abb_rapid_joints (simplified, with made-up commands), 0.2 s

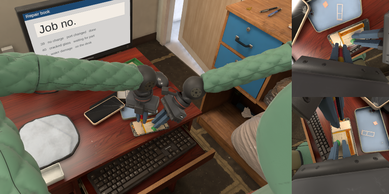R joints 80 64 -112 121 90 -26 -30, 608 -194 21, 15 66 -74, 97 -22 0, 13. L joints 94 12 -115 105 87 -65 -136, 628 -139 57, 0 -1 -100, -76 -65 0, 13. Torso joints 658. Base. Camera 95 211 824, 58 -40 -71, -53 -85 4
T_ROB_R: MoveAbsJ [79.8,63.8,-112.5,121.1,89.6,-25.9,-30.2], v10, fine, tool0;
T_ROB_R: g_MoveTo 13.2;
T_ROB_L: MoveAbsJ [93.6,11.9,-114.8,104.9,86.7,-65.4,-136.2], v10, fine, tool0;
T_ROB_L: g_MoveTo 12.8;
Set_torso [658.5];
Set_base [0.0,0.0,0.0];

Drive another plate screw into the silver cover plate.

T_ROB_R: MoveAbsJ [79.6,63.6,-112.7,120.8,89.2,-26.1,-29.9], v20, fine, tool0;
T_ROB_R: g_MoveTo 13.4;
T_ROB_L: MoveAbsJ [93.7,11.9,-114.7,105.0,86.4,-65.5,-134.9], v10, fine, tool0;
T_ROB_L: g_MoveTo 0.0;
Set_base [-0.1,0.0,0.0];
